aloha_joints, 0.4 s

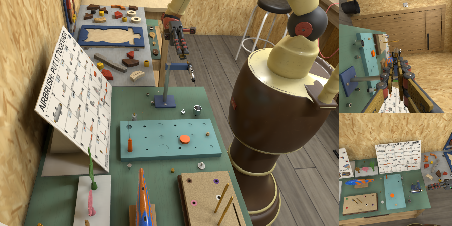R joints 37 33 40 84 51 102 -69, 451 -50 170, -7 100 -3, 7 4 100, 7. Torso joints 255. Base. Camera 634 854 713, -13 -72 -68, -99 9 10
[0.641, 0.573, 0.707, 1.474, 0.892, 1.787, -1.208, 0.05, 0.255, 0.000, 0.000, 0.000]

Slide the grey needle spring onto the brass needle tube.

[0.629, 0.577, 0.716, 1.483, 0.908, 1.798, -1.221, 0.03, 0.255, 0.000, 0.000, 0.000]
